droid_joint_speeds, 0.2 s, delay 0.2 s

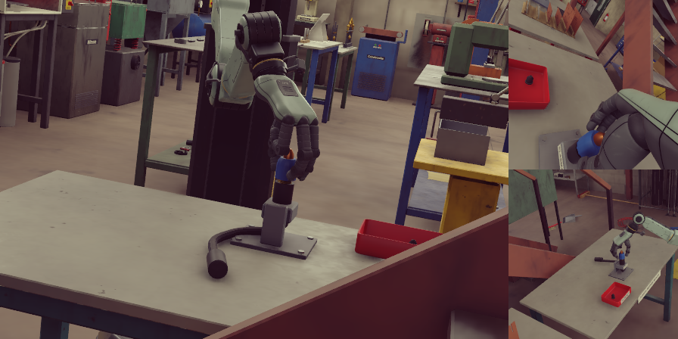R joints -30 47 75 15 -88 -22, 683 430 146, 1 -1 -100, 56 83 0, 43, tips 19 25 149, 31 87 150, 8 88 150, -13 48 79. Torso joints 559. Camera 2093 900 458, -91 -35 -21, -38 92 13

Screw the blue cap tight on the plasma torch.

[0.09, 0.36, -0.77, 0.49, -0.18, -1.14, 0.62, 0.000, 0.000, 0.000, 0.000, 0.000, 0.000, 0.000, 0.000, 0.000, 0.000, 0.000, 0.000, 0.000]
